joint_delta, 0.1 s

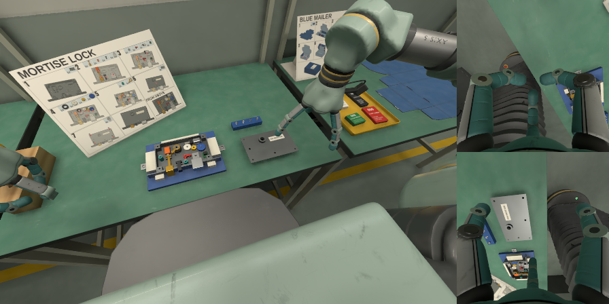R joints 104 71 -92 130 -119 118 56, 352 -331 168, 0 0 -100, -81 59 0, 142, tips 0 -82 147, 71 41 147, -71 41 146. L joints 98 71 -83 131 -121 122 21, 348 327 170, 0 0 -100, 100 4 0, 25, tips 0 21 132, 18 -10 133, -18 -10 133. Torso joints 313. Base. Camera 94 -21 537, 54 -17 -82, -29 -96 0

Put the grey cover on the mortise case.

R496497500498499496503494t500508500i493496500m507496500 L500500500500500500500501t500500500i501501500m500501500 B500500500
